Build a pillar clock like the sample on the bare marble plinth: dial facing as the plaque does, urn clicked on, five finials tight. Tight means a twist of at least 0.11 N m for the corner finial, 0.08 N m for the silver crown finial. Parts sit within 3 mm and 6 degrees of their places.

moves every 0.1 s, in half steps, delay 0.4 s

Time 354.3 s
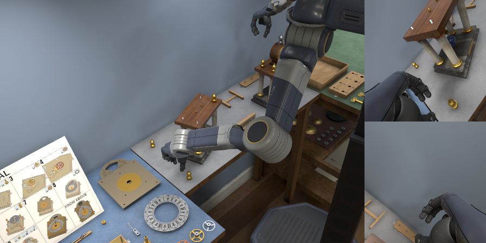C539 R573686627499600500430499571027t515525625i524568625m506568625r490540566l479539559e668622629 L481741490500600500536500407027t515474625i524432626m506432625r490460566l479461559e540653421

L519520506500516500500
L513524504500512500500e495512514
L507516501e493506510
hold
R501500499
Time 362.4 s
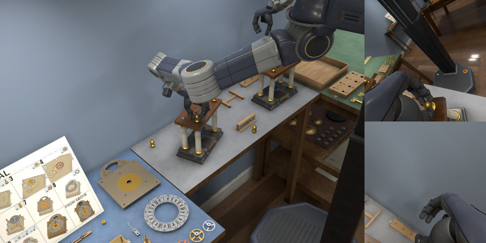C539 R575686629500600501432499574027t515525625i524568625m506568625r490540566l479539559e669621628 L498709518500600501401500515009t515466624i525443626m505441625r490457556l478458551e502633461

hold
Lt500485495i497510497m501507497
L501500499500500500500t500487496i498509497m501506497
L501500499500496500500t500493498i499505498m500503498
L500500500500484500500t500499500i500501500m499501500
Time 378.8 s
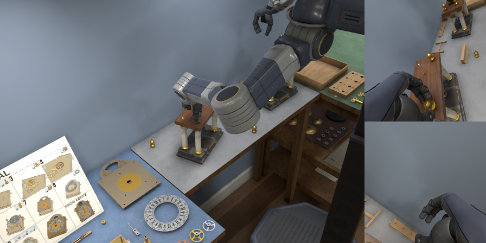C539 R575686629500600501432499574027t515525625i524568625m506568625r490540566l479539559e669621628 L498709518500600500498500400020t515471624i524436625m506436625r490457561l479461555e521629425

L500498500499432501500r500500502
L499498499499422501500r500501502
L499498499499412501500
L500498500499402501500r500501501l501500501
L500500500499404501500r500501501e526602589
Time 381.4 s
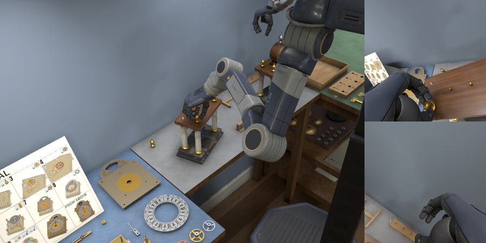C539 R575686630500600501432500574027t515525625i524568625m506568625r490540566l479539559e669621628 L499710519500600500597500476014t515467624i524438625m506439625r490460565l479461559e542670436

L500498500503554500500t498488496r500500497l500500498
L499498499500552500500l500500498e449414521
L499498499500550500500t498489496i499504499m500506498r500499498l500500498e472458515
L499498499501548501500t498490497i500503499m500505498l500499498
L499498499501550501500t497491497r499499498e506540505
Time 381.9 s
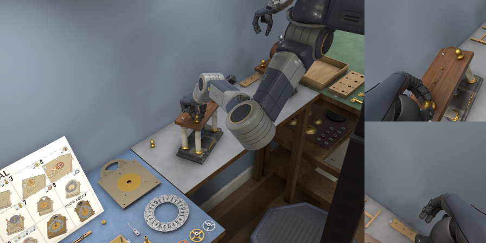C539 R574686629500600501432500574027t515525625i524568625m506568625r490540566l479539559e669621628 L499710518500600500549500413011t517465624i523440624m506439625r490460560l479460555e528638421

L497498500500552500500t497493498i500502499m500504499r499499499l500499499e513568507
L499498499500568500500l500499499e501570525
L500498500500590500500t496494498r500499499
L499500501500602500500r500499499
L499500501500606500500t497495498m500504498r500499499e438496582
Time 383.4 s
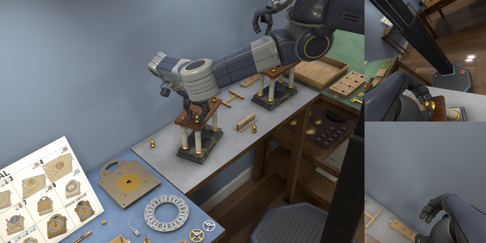C539 R574686629500600501432500574027t515525625i524568625m506568625r490540566l479539559e669621628 L498710518500600501402499521011t515465624i524440624m506439625r490457556l478459551e502633463

Lt498494498i499502499m500504499
Lt498495498
Lt498495499i500501500m500503499
L504498498499490501500t499498499m500501499
L504498498500476500500t500500499i500499500m500499500e500498494
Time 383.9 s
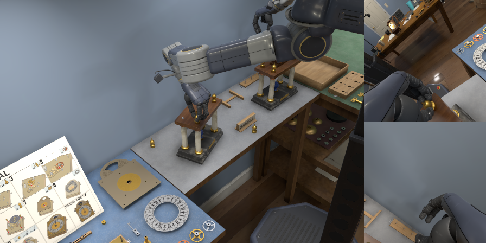C539 R575686629500600501432500574027t515525625i524568625m506568625r490540566l479539559e669621628 L498710519500600501434499575011t515465624i524440625m506438625r490457556l478459551e500629474

L503498497500448500500t500501500i500498500m500498500
L500498497500416500500t500501500i500498500m500497500
L501500496500400500500t500501500m500498500e514524434
L501500496501396499500
L501500496501396499500e526520415
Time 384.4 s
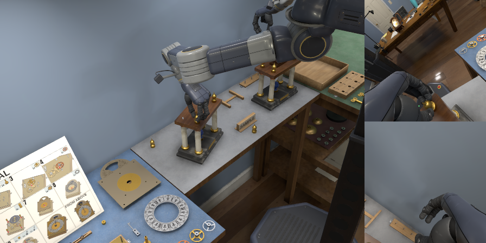C539 R575686629500600501432500574027t515525625i524568625m506568625r490540566l479539559e669621628 L498710519500600501428500569014t515467624i524439625m506438625r490457556l478459551e500629473

L501500496500396500500i500501500
L503498497500398500500t500501500e543516409
L503498500501398501500i499500500r500502503l500500502
L501500499501396501500t500502500i500499500l500501503e554506414
L503500497501396499500r500502503l500500503
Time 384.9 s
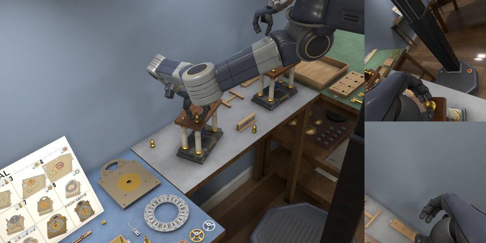C539 R575686629500600501432500574027t515525625i524568625m506568625r490540566l479539559e669621628 L498710518500600500401500485017t515469624i524437625m506436625r490457556l478459551e504635455

L503498497501408499500l500500502e544488440
L503498500500420500500r500500502l500500501
L501500499499426501500r500500502l500501501
L503500500501432501500l500500501e510470480
L506498500503438500500r500500502l500500502e525514482
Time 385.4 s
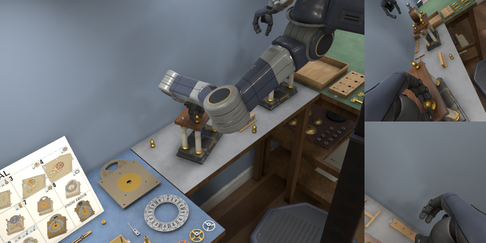C539 R575686629500600501432500574027t515525625i524568625m506568625r490540566l479539559e669621628 L498710518500600500458500409019t514470624i523436625m506436625r490459559l478459553e518637431

L506498500501440499500r500500502e542558484
L503500500500436500500r500500502
L500498500499428501500i500499500r500500502l501500501
R501500499 L499498499499420501500r500500502l501500501
L499498499499408501500r500500502l500500501
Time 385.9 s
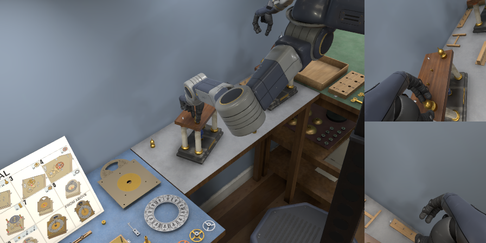C539 R575686630500600501432500574027t515525625i524568625m506568625r490540566l479539559e669621628 L498710518500600500525500403019t515470624i524436625m506436625r490459562l478459555e525633422

L499500499500400500500l500500501
L500500500500404500500r500501501e531598594
L503500500497416500500l500501501
L503502497496448499500
L504504496496480499500
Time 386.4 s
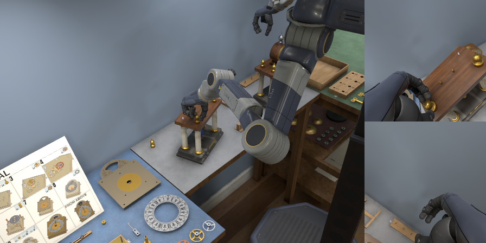C539 R575686629500600501432499574027t515525625i524568625m506568625r490540566l479539559e669621628 L499710519500600501583500443020t515470624i524435625m506436625r490459565l478459557e542662427

Ll501501501
hold
hold
L501500499
L500500500500502500500t500497500i500504500m500503500
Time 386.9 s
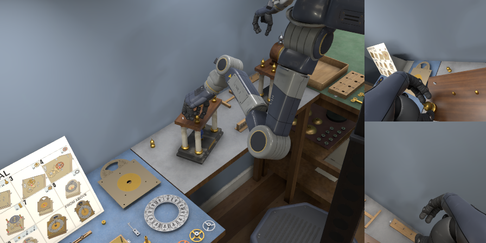C539 R575686630500600501432500574027t515525625i524568625m506568625r490540566l479539559e669621628 L498709519500600501600500501020t515471624i524435625m506436625r490460566l478460559e547678445

hold
L503500497500508500500t501501500i500499500m500501500
L503500497500516500500t501496499i500499500m500501499r500499499l500500499
L500500497500536500500t501489497i499504499m500505498r500500497l500500498
L500498497501570499500t501485496i499507498m500507497l501500497
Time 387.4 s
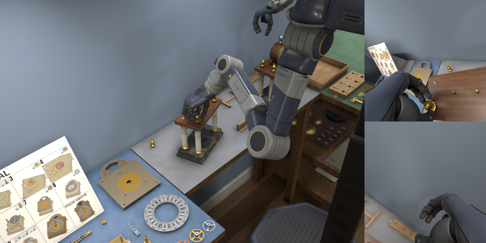C539 R575686629500600501432500574027t515525625i524568625m506568625r490540566l479539559e669621628 L498710519500600500600500500019t515470624i524436625m506436625r490460566l479461559e547678445

L501498496503596500500r500500497e467402402
L501500496503604500500r500500497l501499497
L500500497500596500500i499504499r500500497
L499498499501580501500m500506498r500500497l500500498
L501498499503566500500r500500497l500500498
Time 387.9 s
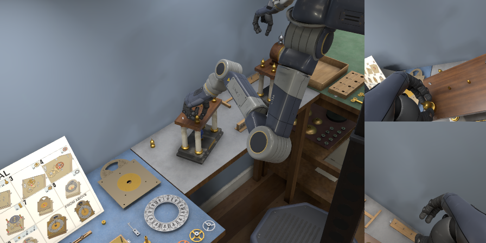C539 R575686629500600501432500574027t515525625i524568625m506568625r490540566l479539559e669621628 L499710519501600500595499470012t516467623i523440624m506440624r490460564l479461557e545671435

L500498497501560499500
L499498499500560500500
L499498499501558501500t499489496r500499498l500499498e477482517
L499498499501558501500
L499498499503566500500
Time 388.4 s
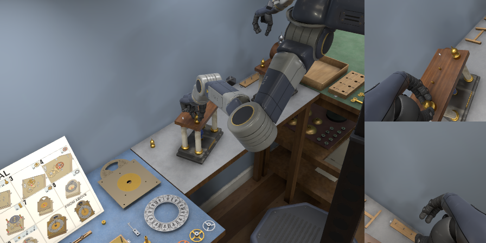C539 R574686629500600501432499574027t515525625i524568625m506568625r490540566l479539559e669621628 L499710518500600500542500409011t517466623i523440625m506439624r490460559l479460554e529639421

L499498499501582499500t497489496r499499499l500499499
L499498501500596500500
L499498501500602500500e444510579
L500498500500604500500r500498500
L501498501500606500500e443484594
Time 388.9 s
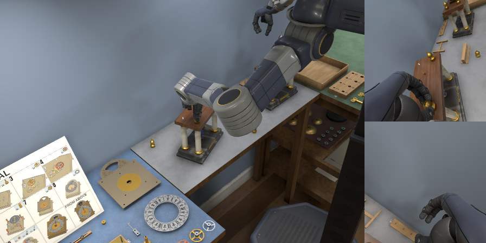C539 R575686629500600501432499574027t515525625i524568625m506568625r490540566l479539559e669621628 L498710518500600500486500401011t517465623i523439625m507439625r491459557l479459551e522634426

L501498501500606500500
L501498501499606501500e459482601
L501498501499604501500
L503498500499604501500e475478589
L503498500499602501500
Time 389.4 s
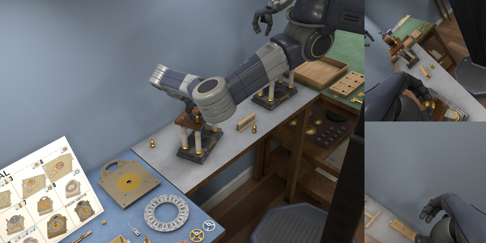C539 R574686629500600501432500574027t515525625i524568625m506568625r490540566l479539559e669621628 L498710518500600501411500454011t516465623i523439625m507439625r490457556l478458551e508636446

L503496500497594500500e489478566
L503496500497574500500
L503498500499540501500
hold
L503496497500502500500
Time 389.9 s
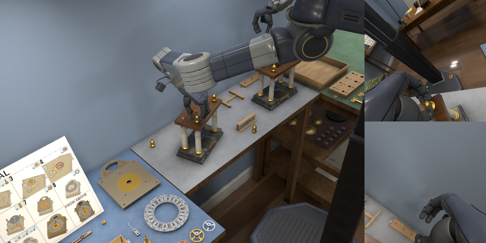C539 R574686629500600501432500574027t515525625i524568625m506568625r490540566l479539559e669621628 L498710518500600501412499548011t516465623i523440625m507439625r490457556l478458551e501631469

hold
hold
hold
Lt497489496m499507497r500500499
L504494498
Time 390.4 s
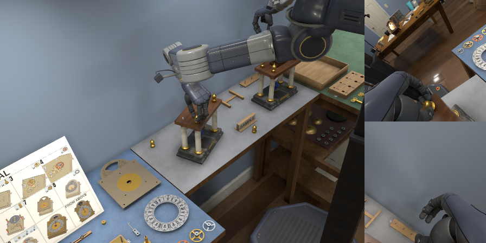C539 R575686629500600501432500574027t515525625i524568625m506568625r490540566l479539559e669621628 L498710519500600501434499575011t516466623i523440625m507439625r490457556l478458551e500629474

hold
L504494498
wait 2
L504494498500488500500t498493498i500503499m500504498
L503496497500472500500t500499500i500501500m500501500
L503496497500440500500t500501500i500499500m500499500e504512471
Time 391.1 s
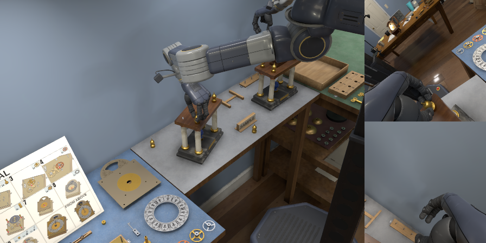C539 R574686629500600501432500574027t515525625i524568625m506568625r490540566l479539559e669621628 L498710518500600501434500575011t515466623i523440625m506439625r490457556l478459550e500629474

L503498497500412500500t501501500i500498500m500498500
L503500497500400500500e514520434
L500500497500396500500
L500500497501396499500e529518412
L501500496503396500500t500499499
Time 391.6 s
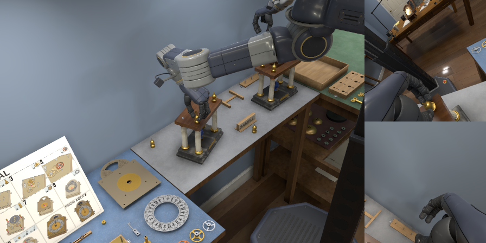C539 R575686629500600501432500574027t515525625i524568625m506568625r490540566l479539559e669621628 L498709518500600500413500549015t514468624i523439625m506438625r490457556l478459550e500630471

L503498497501396501500e546516406
L503498497500396500500
L503500497500396500500e554506417
L503500500500398500500
L501498499501410501500e544484440
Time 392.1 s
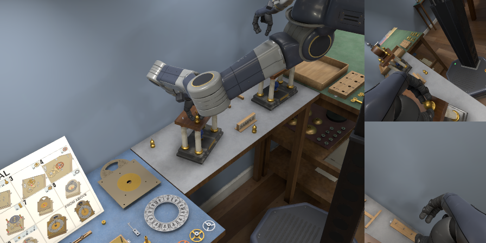C539 R574686629500600501432500574027t515525625i524568625m506568625r490540566l479539559e669621628 L498710518500600500411500454016t515468623i523438625m506437625r490457556l478459550e507636448

L501498499501420501500i499501500
L501500499500426500500
L503500500501434499500e512480481
L503498500501438499500e530528482
L503498500500438500500e546568485
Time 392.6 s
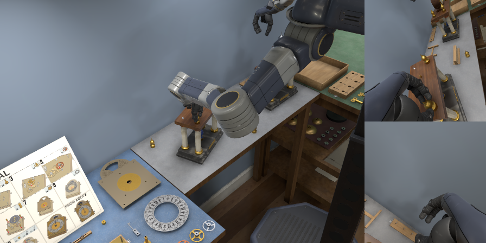C539 R575686629500600501432499574027t515525625i524568625m506568625r490540566l479539559e669621628 L498709518500600500484500401016t515468623i523437625m506437625r490457556l478459550e521636427

L501498499500432500500
L501500499500424500500
L500500500499418501500
L499498499499408501500
L499498499499400501500
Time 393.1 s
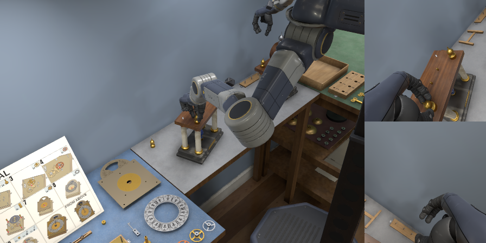C539 R574686629500600501432500574027t515525625i524568625m506568625r490540566l479539559e669621628 L499709518501600500545500410016t515468623i523438625m506437625r490457556l478459550e529639421

L499500499497404500500
L501500499497424500500t501499500
L504502498497458500500t501498500
hold
Lt501498500
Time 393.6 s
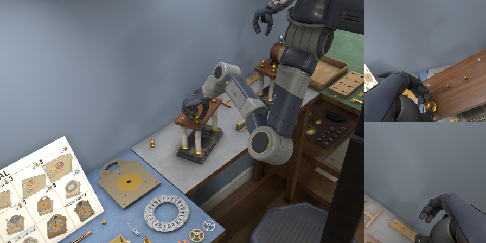C539 R575686629500600501432500574027t515525625i524568625m506568625r490540566l479539559e669621628 L498709519500600502597500474016t515469623i522438625m506437625r490457556l478459550e545670433

hold
hold
Lt500498500i501500500
L500504497
hold
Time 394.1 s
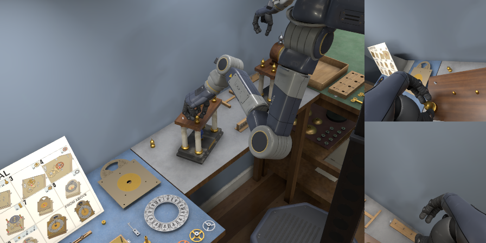C539 R575686629500600501432500574027t515525625i524568625m506568625r490540566l479539559e669621628 L498709519500600501600500501016t516468623i522438625m506437625r490457556l478459550e548679445

L500502497
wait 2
L499502499500502500500t499501501i500503501m501503501r500503510l501502509
L499502499500504500500t499502501m501504501
L500502497500510500500i500505500m500505500
L501500499500520500500i500507500m500506500e490482472
